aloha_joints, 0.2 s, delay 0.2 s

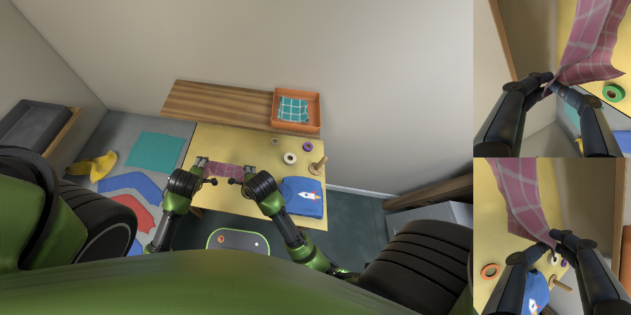R joints -44 -16 130 1 -99 43, 395 2 256, 77 14 -62, 64 -12 76, 0, tips 0 -3 145, 12 4 147, -12 3 147. L joints -14 -32 142 -9 -93 6, 400 188 282, 86 -1 -52, -51 13 -85, 0, tips 0 3 141, 12 -6 145, -12 -4 145. Torso joints 751. Base. Camera 94 9 957, 45 6 -89, 13 -99 0
[-0.239, -0.552, 2.480, -0.152, -1.620, 0.113, 0.00, 0.000, 0.003, 0.141, 0.012, -0.006, 0.145, -0.012, -0.004, 0.145, -0.769, -0.277, 2.273, 0.010, -1.735, 0.753, 0.00, 0.000, -0.003, 0.145, 0.012, 0.004, 0.147, -0.012, 0.003, 0.147, 0.751, 0.000, 0.000, 0.000]

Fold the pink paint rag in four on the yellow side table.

[-0.132, -0.561, 2.478, -0.037, -1.673, 0.118, 0.00, 0.000, -0.010, 0.133, 0.012, 0.008, 0.138, -0.012, 0.008, 0.138, -0.919, -0.229, 2.256, -0.195, -1.869, 0.842, 0.00, 0.000, 0.020, 0.131, 0.012, -0.015, 0.137, -0.012, -0.018, 0.136, 0.751, 0.000, 0.000, 0.001]
